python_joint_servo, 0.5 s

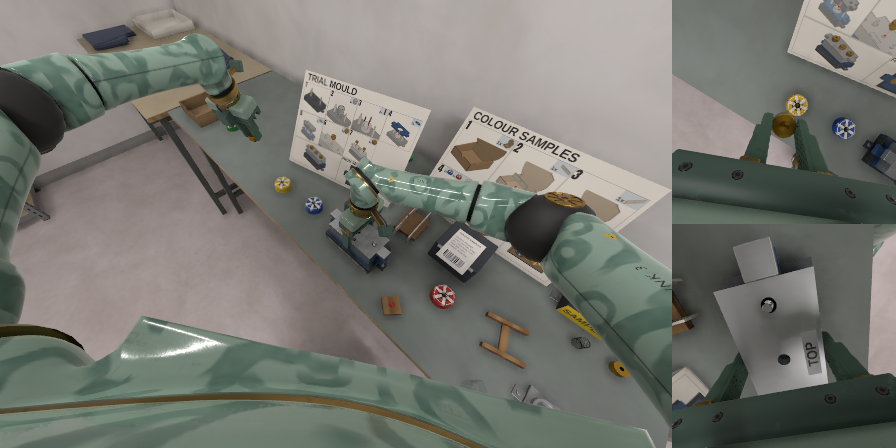R joints 73 3 -97 69 -134 89 -12, 464 18 59, 0 0 -100, -82 57 0, 80. L joints 94 44 -100 64 113 -74 27, 633 352 215, 29 -7 -95, -25 -97 -1, 27. Torso joints 388. Base. Camera 119 14 613, 55 11 -83, 19 -98 0
right.servo_j([1.280, 0.059, -1.694, 1.210, -2.341, 1.558, -0.207])
right.gripper.move(0.080)
left.servo_j([1.647, 0.761, -1.753, 1.119, 1.968, -1.295, 0.475])
left.gripper.move(0.027)
torso.move(0.388)
base.move(0.000, 0.000, 0.000)

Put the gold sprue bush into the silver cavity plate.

right.servo_j([1.279, 0.061, -1.694, 1.213, -2.342, 1.557, -0.200])
right.gripper.move(0.096)
left.servo_j([1.648, 0.762, -1.753, 1.120, 1.968, -1.296, 0.476])
left.gripper.move(0.000)
